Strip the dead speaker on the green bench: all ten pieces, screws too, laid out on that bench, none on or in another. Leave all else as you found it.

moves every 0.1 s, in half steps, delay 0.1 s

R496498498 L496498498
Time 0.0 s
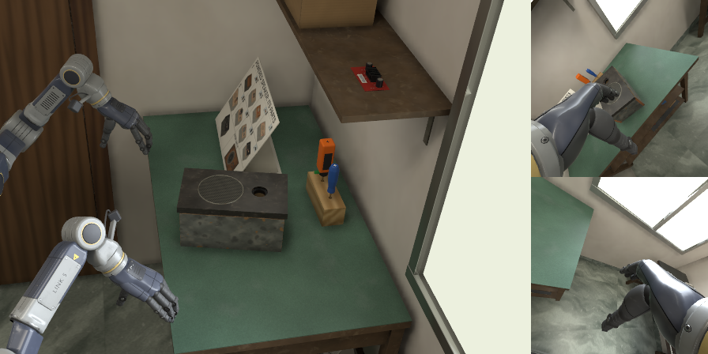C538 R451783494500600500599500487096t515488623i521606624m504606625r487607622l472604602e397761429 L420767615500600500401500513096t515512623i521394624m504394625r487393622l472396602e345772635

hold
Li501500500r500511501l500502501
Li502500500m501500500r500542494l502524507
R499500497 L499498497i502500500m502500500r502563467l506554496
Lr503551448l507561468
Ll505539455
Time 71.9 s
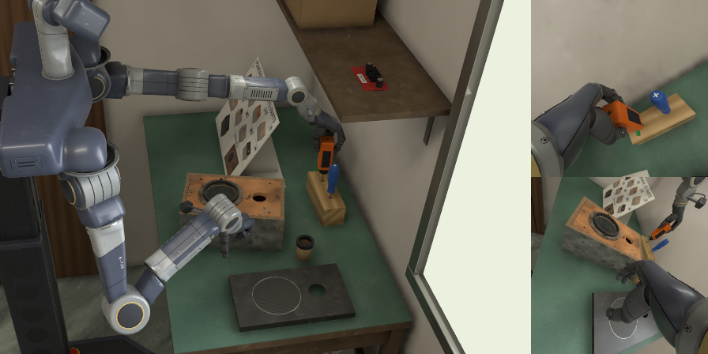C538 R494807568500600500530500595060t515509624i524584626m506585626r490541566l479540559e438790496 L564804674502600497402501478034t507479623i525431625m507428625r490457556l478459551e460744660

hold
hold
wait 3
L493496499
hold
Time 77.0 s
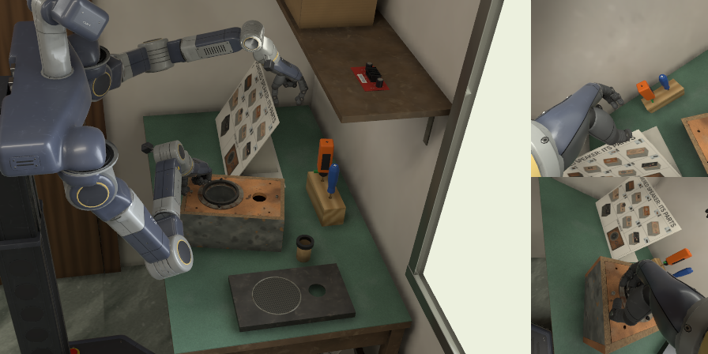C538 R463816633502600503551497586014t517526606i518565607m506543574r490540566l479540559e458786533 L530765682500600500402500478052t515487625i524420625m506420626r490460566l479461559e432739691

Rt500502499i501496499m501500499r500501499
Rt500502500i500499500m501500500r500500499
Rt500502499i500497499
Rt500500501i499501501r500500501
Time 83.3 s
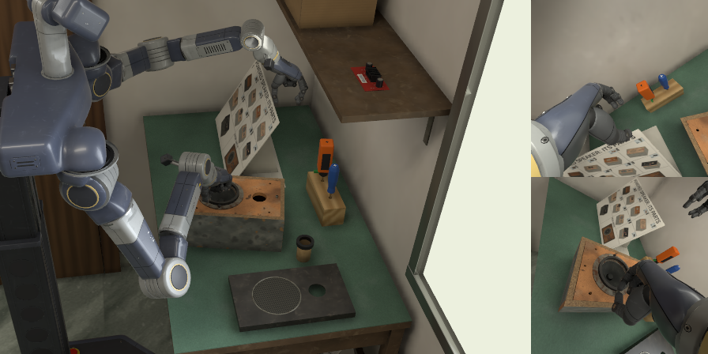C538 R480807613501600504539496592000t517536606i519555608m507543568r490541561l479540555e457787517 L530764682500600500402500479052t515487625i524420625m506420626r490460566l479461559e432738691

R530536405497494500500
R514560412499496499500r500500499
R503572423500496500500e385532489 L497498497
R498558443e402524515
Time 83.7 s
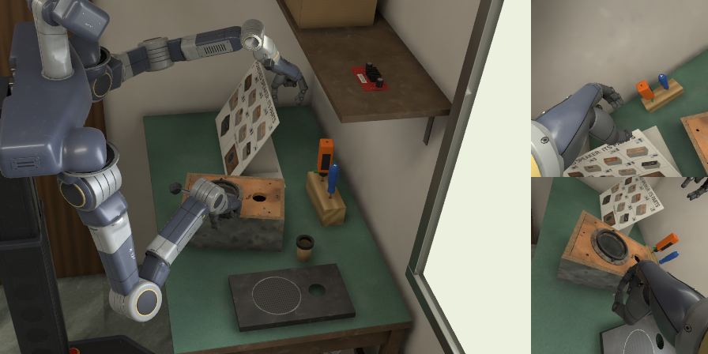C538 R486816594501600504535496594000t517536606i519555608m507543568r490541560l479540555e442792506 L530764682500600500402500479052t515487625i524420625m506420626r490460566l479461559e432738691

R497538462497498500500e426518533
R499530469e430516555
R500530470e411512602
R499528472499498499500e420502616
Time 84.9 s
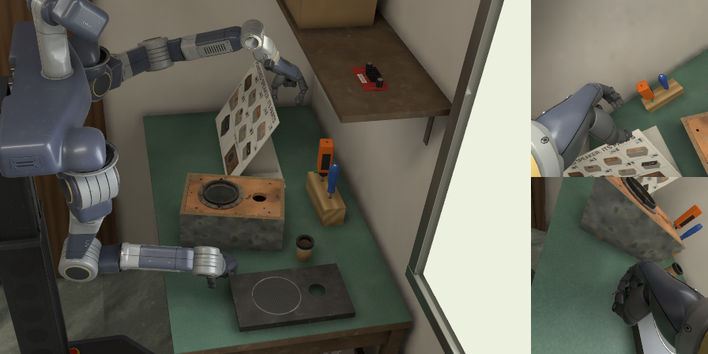C538 R485847571500600504531496595000t517536606i519555608m507543568r490541560l479540555e404795538 L530764682500600500402500479052t515487625i524420625m506420626r490460566l479461559e432738691

R500516497
hold
hold
hold
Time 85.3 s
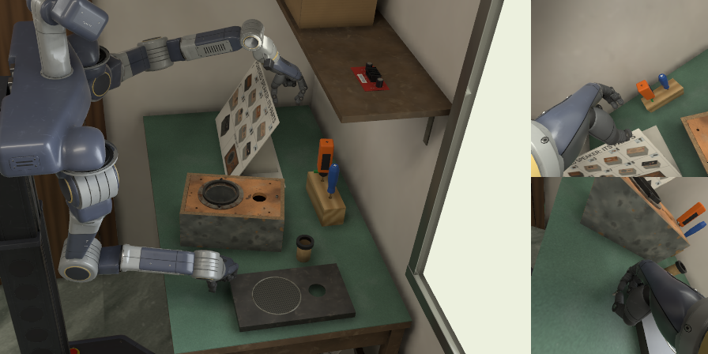C538 R485849570501600504531496595000t517536605i519555607m507543568r490541560l479540555e404795537 L530764682500600500402500479052t515487625i524420625m506420626r490460566l479461559e432738691

R499500499
hold
hold
hold
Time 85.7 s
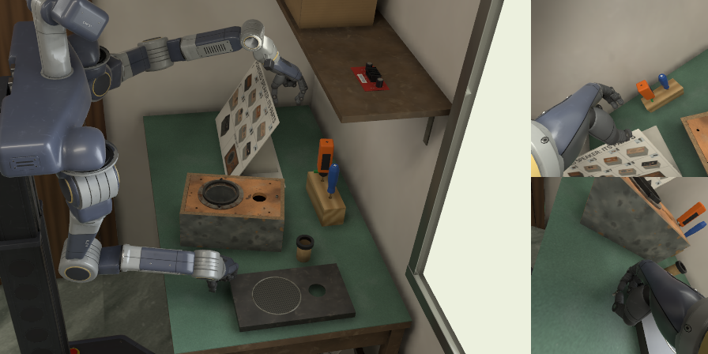C538 R485849571501600503531496595000t517536605i519555608m507543568r490541560l479540555e404795537 L530764682500600500402500479052t515487625i524420625m506420626r490460566l479461559e432738691

hold
hold
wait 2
Ri500498500
Rt500501500i500499500
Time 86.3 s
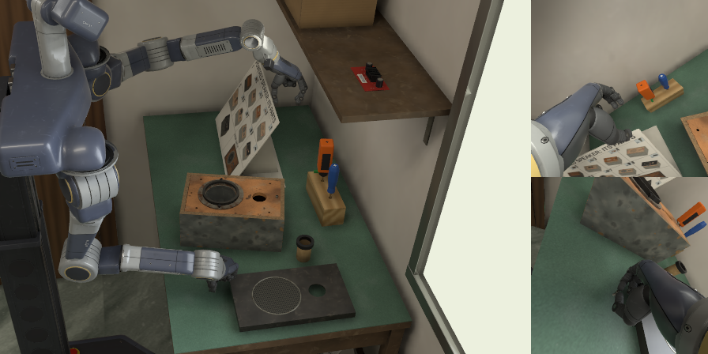C538 R485849571501600503531496595000t517536605i519555608m507543568r490541560l479540555e404795537 L530764682500600500402500479052t515487625i524420625m506420626r490460566l479461559e432738691

Rt500499500i500501500
Rt500498500i500502500
Rt500496501i500504500
R499498499t500495500i499505500
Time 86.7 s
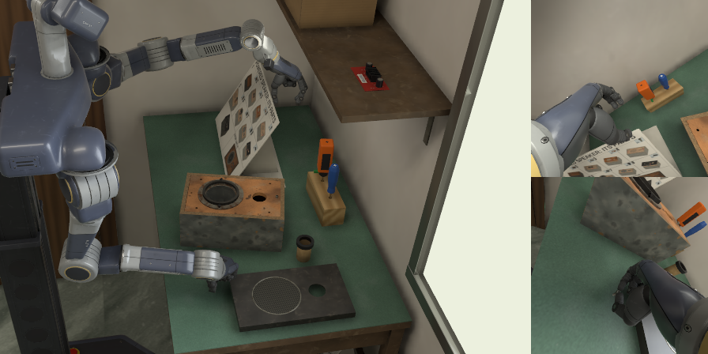C538 R485850571501600503531497595000t517535605i519556608m507543568r490541560l479540555e404795537 L530764682500600500402500479052t515487625i524420625m506420626r490460566l479461559e432738691

Rt500496500i499507500m500500503r500500502l500500502
Rt500497500m500500505r500499504
Rr500499505
Rt501499501m499500503r500499503l500500502
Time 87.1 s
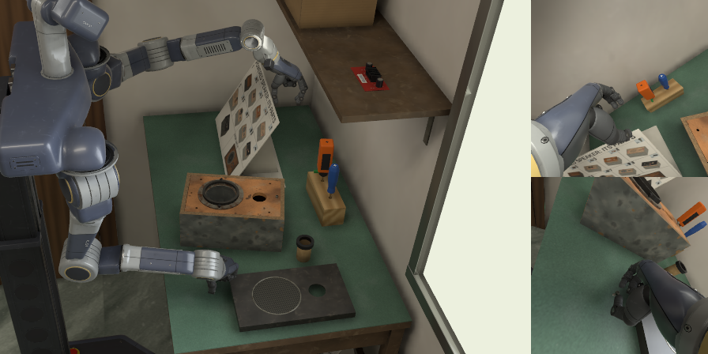C538 R485849571501600503531497595008t517531605i518563608m507543570r490541562l479540556e404795537 L530764682500600500402500479052t515487625i524420625m506420626r490460566l479461559e432738691

Rm499500502r500500502
Rl500500502
Rr500500501
hold
Rl500499501
R498498496
R497482497
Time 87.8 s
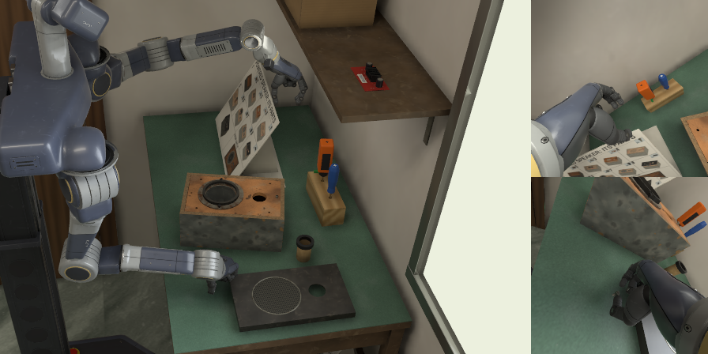C538 R485849571501600503531497595009t518530606i518564608m506543574r490540566l478539559e404795537 L530764682500600500402500479052t515487625i524420625m506420626r490460566l479461559e432738691

R497464497l501500500
R497444497
R499426499
R499406499
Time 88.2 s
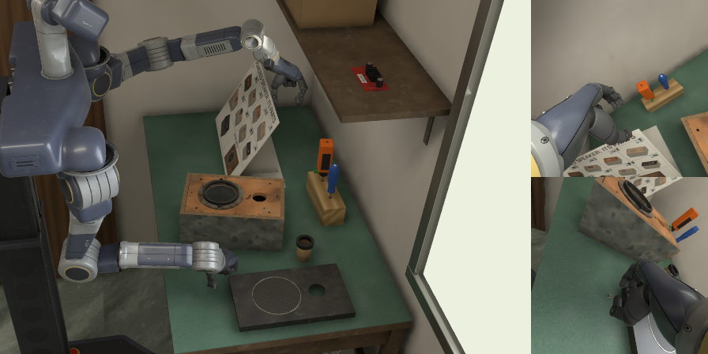C538 R485840570501600503531496595009t518530606i518564608m506543574r490540566l479539559e404795537 L530764682500600500402500479052t515487625i524420625m506420626r490460566l479461559e432738691

R499392499
R499392510
R498400526501502501500
R498426550501522501500
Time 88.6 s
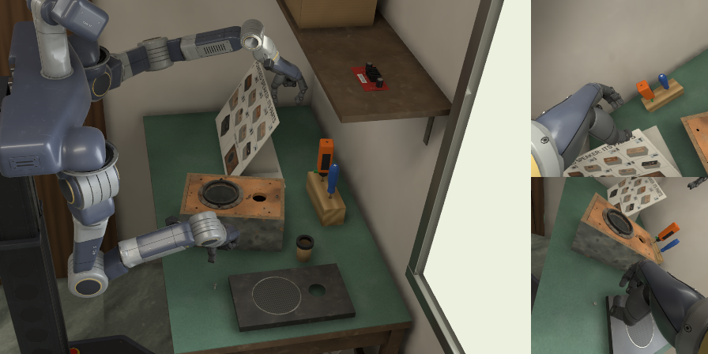C538 R485817572501600503531497595009t518530606i518564608m506543574r490540566l479539559e410797528 L530764682500600500402500479052t515487625i524420625m506420626r490460566l479461559e432738691

R499454572500544500500e561496442
R496476586500552500500e573492453
R496490589503550500500
R498498593503546500500
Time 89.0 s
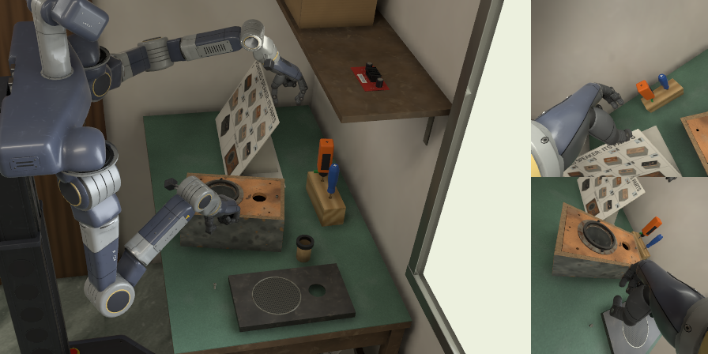C538 R485809588501600502558498582009t518530606i518564608m506543574r490540566l479539559e426797514 L530764682500600500402500479052t515487625i524420625m506420626r490460566l479461559e432738691

R501500593501546499500e620472524
R501500593501548499500e612468555
R501504596503550500500e591464587
R498506602503552500500e571460609
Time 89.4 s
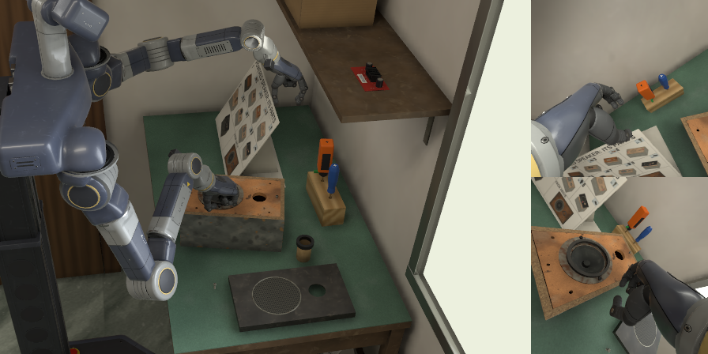C538 R485809609502600501582497557009t518530606i518564608m506543574r490540566l479539559e450791519 L530764682500600500402500479052t515487625i524420625m506420626r490460566l479461559e432738691

R497510606501554499500e552454627
R496514611501554499500e529448639
R497516606501552499500e507442637
R497516595503548500500
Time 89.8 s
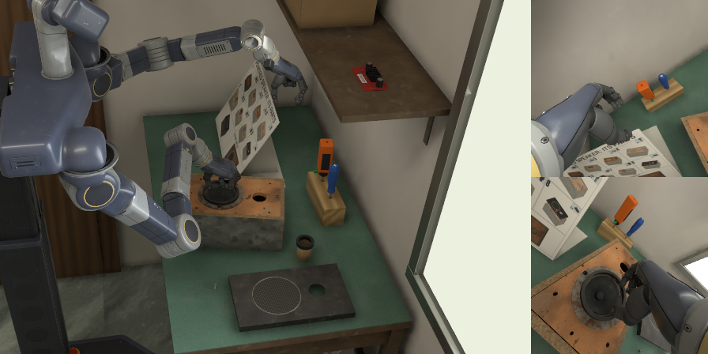C538 R485812632503600500598497520009t518530606i518564608m506543574r490540566l479539559e461781546 L530764682500600500402500479052t515487625i524420625m506420626r490460566l479461559e432738691

R496512572503536500500
R495508547501524499500
R497506521501514499500
R497502506
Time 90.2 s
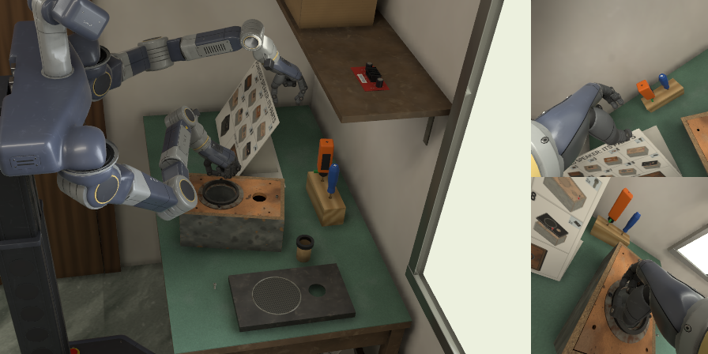C538 R485814647504600499600496495009t518530606i518564608m506543574r490540566l479539559e457770568 L530764682500600500402500479052t515487625i524420625m506420626r490460566l479461559e432738691

hold
hold
hold
hold
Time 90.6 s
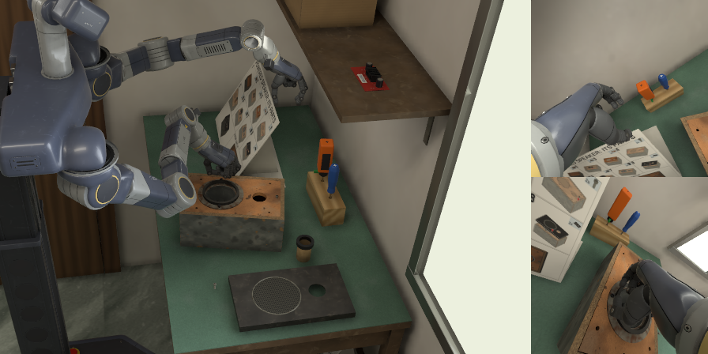C538 R485815647504600500600496494009t518530606i518564608m506543574r490540566l479539559e456769570 L530764682500600500402500479052t515487625i524420625m506420626r490460566l479461559e432738691

R497502497
R497506497
R497512497
R499516499
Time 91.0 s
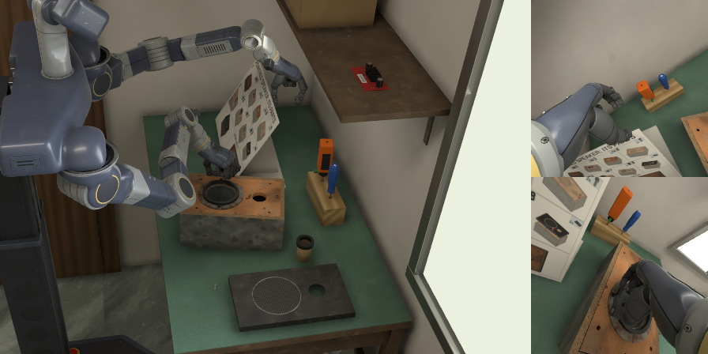C538 R485816647504600500600496494009t518530606i518564608m506543574r490540566l479539559e456769570 L530764682500600500402500479052t515487625i524420625m506420626r490460566l479461559e432738691

R497518500501500501500
R497516497
R497512497
R499508499
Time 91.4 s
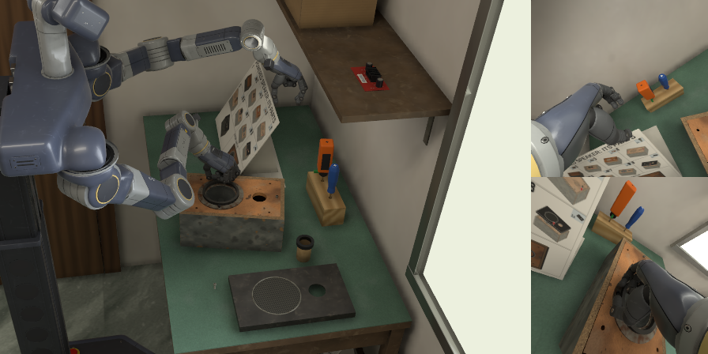C538 R484820647503600500600497494009t518530606i518564608m506543574r490540566l479539559e455770570 L530764682500600500402500479052t515487625i524420625m506420626r490460566l479461559e432738691

hold
hold
hold
Rt500505500i500495500
hold
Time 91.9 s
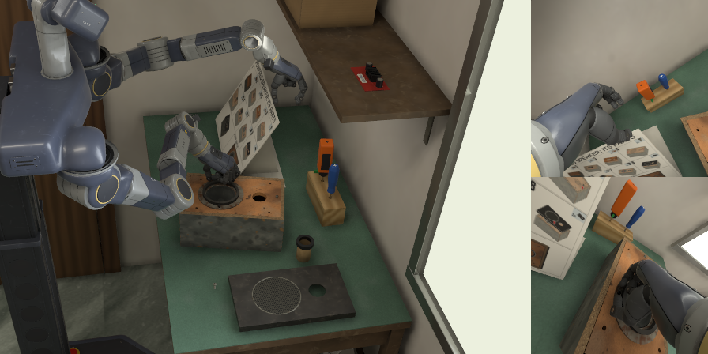C538 R484820648503600500600497494009t518530606i518564608m506543574r490540566l479539559e455770570 L530764682500600500402500479052t515487625i524420625m506420626r490460566l479461559e432738691

hold
Ri501495500
hold
Rt500501500i500495500
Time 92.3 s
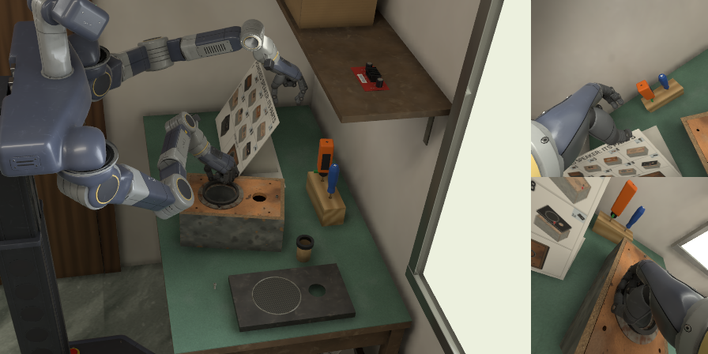C538 R485820648503600500600497494001t518535606i519558607m506543574r490540566l479539559e455770570 L530764682500600500402500479052t515487625i524420625m506420626r490460566l479461559e432738691

Rt500502501i500496501
Rt500498500i499500500
Rt500500499i500498499m500500499r500500499l500500499
Rm500500497r500500497l500500498
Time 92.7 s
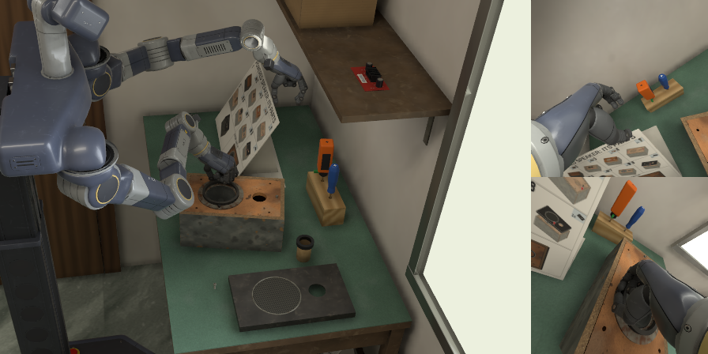C538 R485820648503600500600497494000t517535606i519556608m506543574r490540566l479539559e455770570 L530764682500600500402500479052t515487625i524420625m506420626r490460566l479461559e432738691

Rt500502499l500500497
Ri500498499m500500497r500500497
Rm500500497r500500497l500501498
Rl500501498
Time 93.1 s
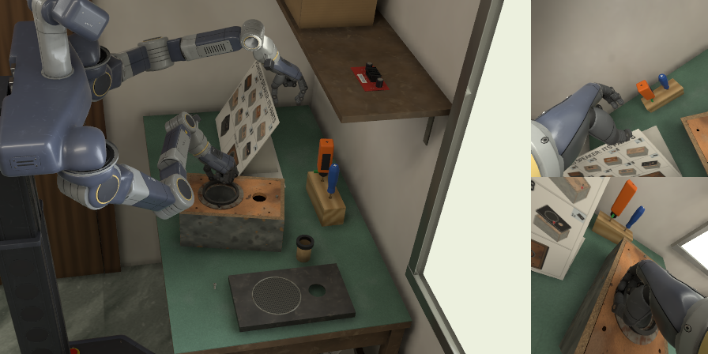C538 R485820648503600500600497494000t517535605i519555607m506543570r491540562l479539556e455770570 L530764682500600500402500479052t515487625i524420625m506420626r490460566l479461559e432738691

R497500497500498500500m500501498r499501498
R497500497500496500500
R497500497500494500500
R497500497500492500500
